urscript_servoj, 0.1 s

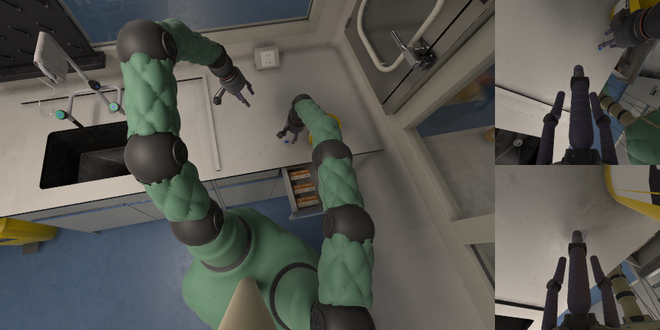R joints -25 91 11 33 -22 56 24, 606 178 868, 0 0 -100, 28 -96 0, 51. L joints 32 16 29 85 13 37 -29, 530 387 1077, 28 -32 -91, 20 -90 38, 51. Torso joints 392. Camera 25 37 1838, 32 22 -92, 56 -83 0
servoj([-0.4423, 1.5905, 0.1957, 0.5704, -0.3843, 0.9717, 0.4106]) # right
rq_move(128) # right
servoj([0.5505, 0.2820, 0.4997, 1.4768, 0.2222, 0.6435, -0.5025]) # left
rq_move(127) # left
set_torso([0.392])

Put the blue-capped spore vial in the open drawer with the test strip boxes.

servoj([-0.4409, 1.5992, 0.1921, 0.5646, -0.3844, 0.9731, 0.4085]) # right
